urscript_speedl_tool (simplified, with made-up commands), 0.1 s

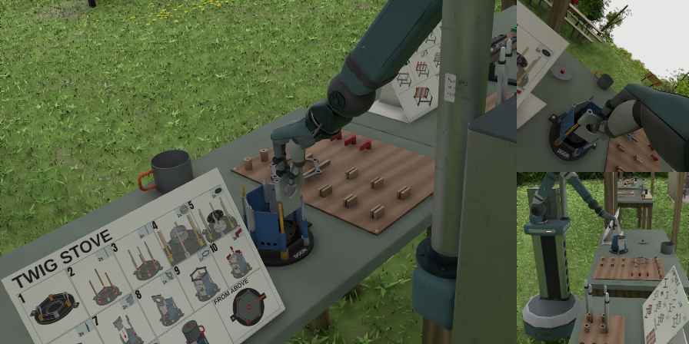R -1 563 981, -13 99 5, -64 -12 76, 0, tips 15 40 124, 21 52 126, 4 53 124. Base. Camera 737, -5 49 87, 100 10 0

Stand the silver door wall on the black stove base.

speedl(in_tool([-0.001, -0.002, 0.019, 0.00, 0.00, 0.00]), a=5)
rq_move(255)
set_thumb([0.000, 0.000, 0.000])
set_index([0.000, 0.000, 0.000])
set_middle([0.000, 0.000, 0.000])
set_base([0.000, 0.000, 0.00])
